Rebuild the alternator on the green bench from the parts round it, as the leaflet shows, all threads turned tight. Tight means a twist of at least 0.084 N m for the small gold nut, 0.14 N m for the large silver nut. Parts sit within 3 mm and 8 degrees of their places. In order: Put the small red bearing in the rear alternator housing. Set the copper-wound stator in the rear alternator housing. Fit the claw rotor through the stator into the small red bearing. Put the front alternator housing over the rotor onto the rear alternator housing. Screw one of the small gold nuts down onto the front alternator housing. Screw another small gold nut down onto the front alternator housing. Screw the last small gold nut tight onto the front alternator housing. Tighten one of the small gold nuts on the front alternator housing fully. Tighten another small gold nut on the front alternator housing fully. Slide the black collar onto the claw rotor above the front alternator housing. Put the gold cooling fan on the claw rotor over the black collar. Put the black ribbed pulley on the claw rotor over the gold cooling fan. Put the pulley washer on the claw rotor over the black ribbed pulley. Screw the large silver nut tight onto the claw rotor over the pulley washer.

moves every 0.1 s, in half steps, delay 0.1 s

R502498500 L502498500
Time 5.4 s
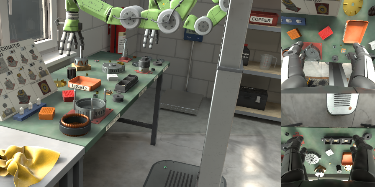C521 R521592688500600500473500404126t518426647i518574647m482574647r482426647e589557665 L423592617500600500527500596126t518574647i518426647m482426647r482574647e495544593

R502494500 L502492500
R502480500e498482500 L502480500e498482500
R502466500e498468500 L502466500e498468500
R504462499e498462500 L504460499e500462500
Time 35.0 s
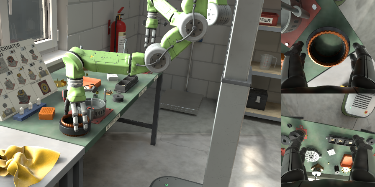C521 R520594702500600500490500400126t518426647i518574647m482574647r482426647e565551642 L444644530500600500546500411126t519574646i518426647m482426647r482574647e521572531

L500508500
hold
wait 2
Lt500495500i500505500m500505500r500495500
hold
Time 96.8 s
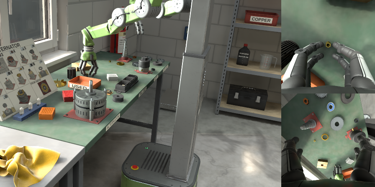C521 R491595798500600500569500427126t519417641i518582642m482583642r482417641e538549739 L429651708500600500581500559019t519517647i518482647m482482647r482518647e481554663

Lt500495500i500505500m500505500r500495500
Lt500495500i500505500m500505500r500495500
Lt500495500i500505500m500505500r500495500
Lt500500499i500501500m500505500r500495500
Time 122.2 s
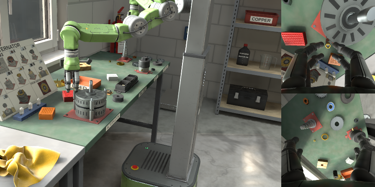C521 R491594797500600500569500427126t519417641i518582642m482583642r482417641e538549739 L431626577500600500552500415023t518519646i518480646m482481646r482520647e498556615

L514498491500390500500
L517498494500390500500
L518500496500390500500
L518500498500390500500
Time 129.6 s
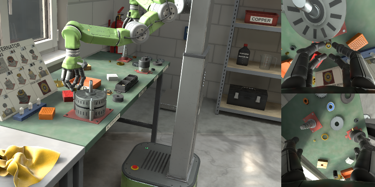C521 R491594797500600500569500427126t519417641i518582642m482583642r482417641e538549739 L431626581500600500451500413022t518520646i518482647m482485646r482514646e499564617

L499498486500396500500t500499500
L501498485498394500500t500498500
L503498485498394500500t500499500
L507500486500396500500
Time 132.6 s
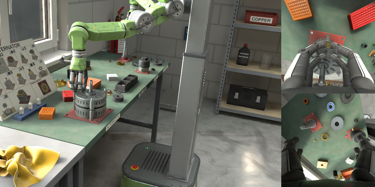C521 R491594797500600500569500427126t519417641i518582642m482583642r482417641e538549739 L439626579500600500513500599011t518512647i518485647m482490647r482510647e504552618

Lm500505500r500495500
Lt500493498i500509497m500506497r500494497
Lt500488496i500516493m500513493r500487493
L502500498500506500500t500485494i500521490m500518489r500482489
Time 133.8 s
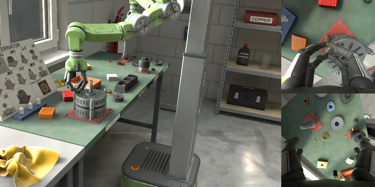C521 R491594797500600500569500427126t519417641i518582642m482583642r482417641e538549739 L435627575500600500598500519007t518510646i518487646m482495645r482505645e500555615

L486498501500610500500
L486498503500612500500
L487498507500612500500
L490498510500612500500
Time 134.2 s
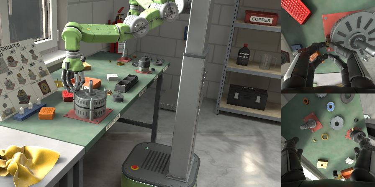C521 R491594797500600500569500427126t519417641i518582642m482583642r482417641e538549739 L432627575501600500579500439007t518510646i518486646m482495645r482505645e498558614

L493498514500612500500
L495498515500610502500
L499498516500612500500
L501498516500612500500
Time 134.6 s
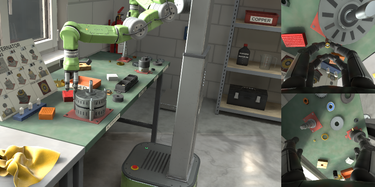C521 R491594797500600500569500427126t519417641i518582642m482583642r482417641e538549739 L430627579500600500507500400007t518510646i518486646m482495645r482505645e498560615

L505498515500612500500
L509498514500612500500
L513498514500610500500
L515498511500608500500
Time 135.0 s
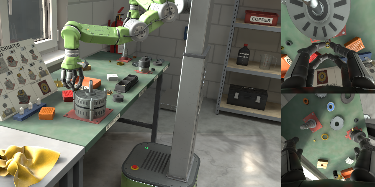C521 R491594797500600500569500427126t519417641i518582642m482583642r482417641e538549739 L431627582500600499430499429007t518510647i518486646m482495645r482505645e500563617

Re498498500 L514498507500592500500e509518506
L513498504500570500500
L510498500500540498500
hold
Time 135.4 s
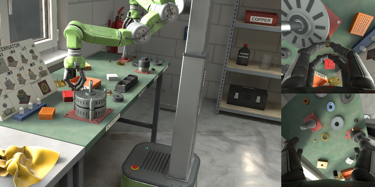C521 R491594797500600500569500427126t519417641i518582642m482583642r482417641e538548739 L433627583500600500403500475007t518510647i518487646m482495645r482505645e502566618

Lt500485492
hold
Lt500489495i500514494m500513494r500487494
Lt500496498i500505498m500504498r500496498
Lt500501500i500499500m500499500r500501500
Lt500501500i500499500m500499500r500501500
Lt500501500i500498500m500498500r500502500
Lt500502500i500498500m500498500r500502500
Lt500505500i500494500m500493500r500507500
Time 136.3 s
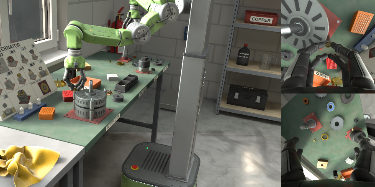C521 R491594797500600500569500427126t519417641i518582642m482583642r482417641e538548739 L433626583500600500403500475012t518513647i518485647m482492646r482508646e502566618

Lt500508499i500494500m500490500r500510500
Lt500505500i500496500m500490501r500509501
Li500499500r500506501
Li500501500r500503501
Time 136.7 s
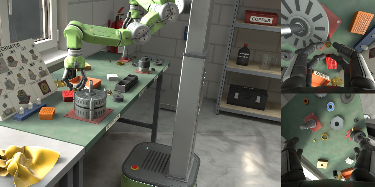C521 R491594797500600500569500427126t519417641i518582642m482583642r482417641e538548739 L433626583500600500403500475024t518520647i518479647m482483646r482517646e502566618

Lr500502500
L502496500m500499500
L502488500
L502482500
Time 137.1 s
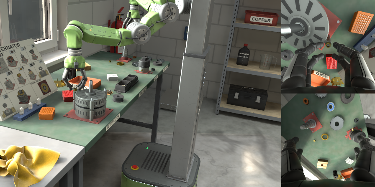C521 R491594797500600500569500427126t519417641i518582642m482583642r482417641e538548739 L433625583500600500403500475023t518520647i518480647m482481647r482519647e502566618

L502476500
L502472500
L502474500
L502482500
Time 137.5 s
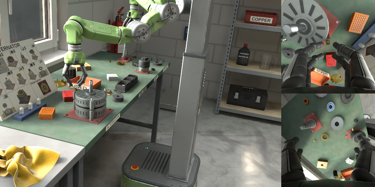C521 R491594797500600500569500427126t519417641i518582642m482583642r482417641e538548739 L433620583500600500403500475023t518520647i518480647m482481647r482519647e501564618

L502490500
hold
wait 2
Rt500501502i500499501m500499501r500501502
Rt500504503i500496502m500496502r500504503
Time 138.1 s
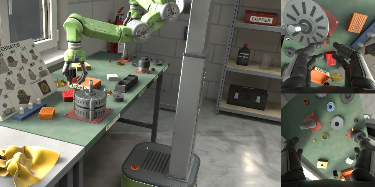C521 R491594797500600500569500427126t519417641i518582642m482583642r482417641e538548739 L433619583500600500403500475023t518520647i518480647m482481647r482519647e501563618

Rt500507505i500493504m500493504r500507505
Rt500507504i500493504m500492504r500508504
Rt500505503i500494503r500506503
Ri500497502m500497502
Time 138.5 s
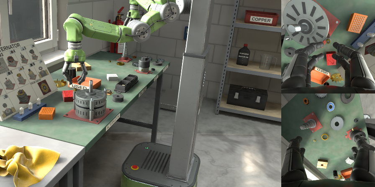C521 R491594797500600500569500427126t519425646i518576646m482575646r482424646e538548739 L433619583500600500403500475023t518520647i518480647m482481647r482519647e501563618

hold
hold
R494508499500494500500t500503499i500496500m500496500r500504500 L500496502500496502500
R484518499500486500500t500508500i500491500m500491500r500509500 L500494502500488502500
R467534498500474500500t500511500i500488500m500488500r500512500 L501490506500478500500
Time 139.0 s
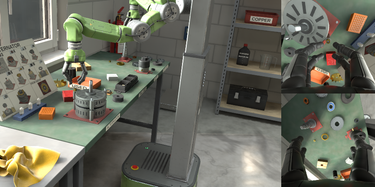C521 R490596797500600500571500430126t519428647i518572647m482572647r482428647e537549739 L433619583500600500404500473023t518520647i518480647m482481647r482519647e502563618

R453548499502464500500t500511500i500489500m500489500r500512500 L502488508500468500500
R440562498500454500500t500509500i500489500m500489500r500512500 L500486510500460500500
R432570497500448502500t500506500i500489500m500489500r500512500 L498484513500454500500
R430574496500444502500t500505500i500489500m500489500r500512500 L500482512500452500500
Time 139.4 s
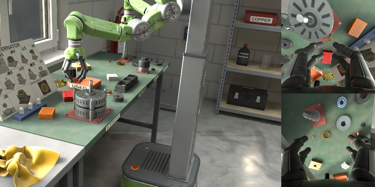C521 R478608797501600499589499454101t519441647i518558647m482558647r482443647e530553743 L433616585500600500414499449023t518520647i518480647m482481647r482519647e502561619

R430574496500444502500t500505500i500489500m500489500r500512500 L502482512502452500500
R430574496501446504500t500507500i500489500m500489500r500512500 L500482512502452500500
R432574495501448504500t500508500i500489500m500489500r500512500 L500482512500452500500
R442574497501454504500t500509500i500488500m500488500r500512500 L500482512500452500500
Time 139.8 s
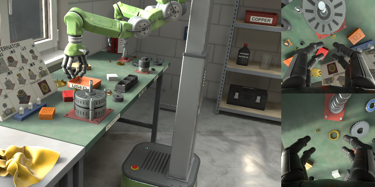C521 R462624796501600499600499494081t519448647i518545647m482545647r482457647e519556748 L432612588500600500439500421023t518520647i518480647m482481647r482519647e503558620

R455570499503464504500t500509500i500488500m500488500r500512500 L500482510500452500500
R471564498503476504500t500509500i500488500m500488500r500512500 L500482510500450500500
R485554499500486502500t500509500i500488500m500488500r500512500 L500482512500452500500
R496538499500494502500t500511500i500489500m500489500r500505500 L500482512502452500500
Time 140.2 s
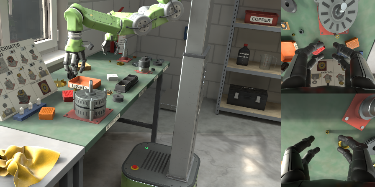C521 R454640796501600500598499518056t519459647i518531647m482531647r482471647e512558752 L432608591500600499472499404023t518520647i518480647m482481647r482519647e503554621

R500522500t500512500i500494500m500494500r500505500 L500482510502452500500
R504510499t500513500i500496500m500495500r500503500 L500482512500452500500
Rt500503499i500494499m500495499r500505499 L500482512500452500500
R502500500t500512496i500479493m500480493r500521493 L500482510500452500500
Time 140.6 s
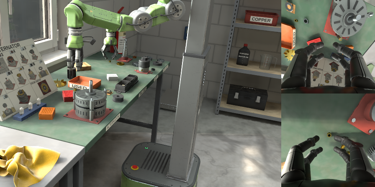C521 R453644796500600500598500519033t519474647i518523647m482523647r482477647e512559752 L432605594500600499509499400023t518520647i518480647m482481647r482519647e503550621

Rt500504500i500499500m500499500r500501500 L500482512500452500500
Rt500510498i500491497m500490497r500509497 L500484512500452500500
Rt500499502i500510503m500510503r500490503 L500484510500452500500
L500482512500452500500
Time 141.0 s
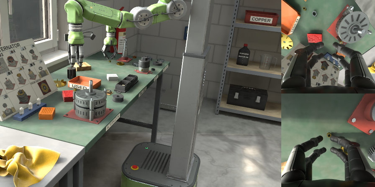C521 R453644796500600500598500519016t519481645i518513644m482513644r482486644e512559752 L431601596500600499544499410023t518520647i518480647m482481647r482519647e504547622

L500482512500452500500
Ri500504501 L500482510500452502500
L500482510502452502500
L500484510502456500500
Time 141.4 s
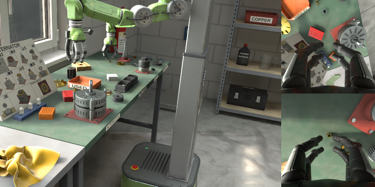C521 R453644796500600500598500519026t519479647i518521647m482521646r482479646e512559752 L431597599500600499574500432023t518520647i518480647m482481647r482519647e504546623

L500486508500464500500
L501490506500474500500
L503494504500484500500
L502496502500492500500
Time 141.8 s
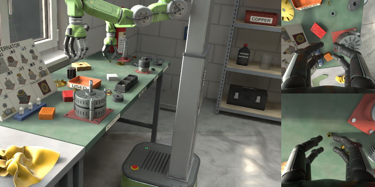C521 R453644796500600500598500519026t519479647i518521647m482521646r482479646e512559752 L431595601500600499588500453023t518520647i518480647m482481647r482519647e503546623

L502498500
hold
hold
R504502497500496500500
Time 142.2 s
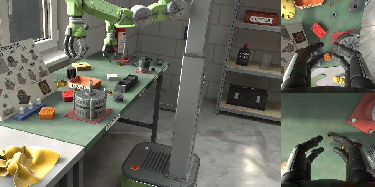C521 R453644796500600500598500519026t519479647i518521647m482521646r482479646e512559752 L431594601500600499589500454023t518520647i518480647m482481647r482519647e503546623

R506508499500492500500
R508516498500490500500
R508520498500488500500
R506522499
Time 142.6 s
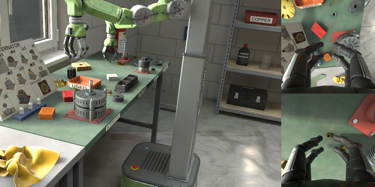C521 R454648796500600500596500526026t519479647i518521647m482521646r482479646e512560752 L431594601500600499589500454023t518520647i518480647m482481647r482519647e503546623

R504520499500496502500
R502512500
R502506500
R500500500502500500500
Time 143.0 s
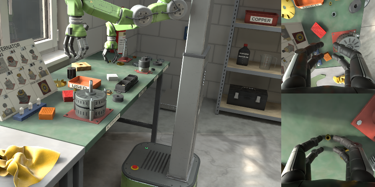C521 R454651796500600500596500528026t519479647i518521647m482521646r482479646e512560752 L431594601500600499589500454023t518520647i518480647m482481647r482519647e503546623

hold
hold
Rt500503500i500497500m500498500r500502500
Rt500505500i500495500m500495500r500504500
Rt500505500i500495500
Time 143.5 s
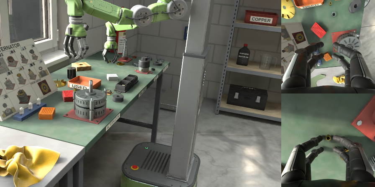C521 R454651796500600500596500528024t519480647i518520647m482521646r482479646e512560752 L431594601500600499589499454023t518520647i518480647m482481647r482519647e503546623

Rt500505500i500495500m500495500r500504500
Rt500505500i500495500m500495500r500504500
Rt500505500i500495500m500495500r500504500
Rt500505500i500495500m500495500r500504500
